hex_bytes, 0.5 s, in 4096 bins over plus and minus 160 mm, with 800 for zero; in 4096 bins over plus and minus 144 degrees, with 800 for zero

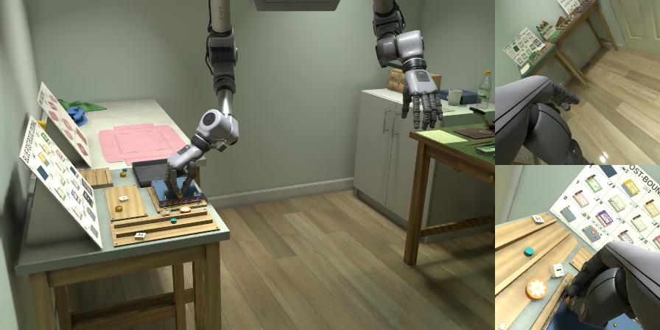R -198 545 1310, -8 100 -5, -89 -10 -45, 2, tips 13 40 122, 21 54 124, 5 60 125, -12 42 57, -28 40 52. L 466 329 1312, 0 100 0, -8 0 100, 96, tips 15 12 123, 26 -105 124, 5 -106 125, -16 -106 122, -40 -102 103. Base. Camera 595, 0 33 94, 100 0 0

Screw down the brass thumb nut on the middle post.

7FF7FC8028027EC8C1FFF8058227D37FF7F87F08007F67F17FF7FF7F47FD80C7F4800800800800800800000800800800800800800800800800800800800800800800800800800
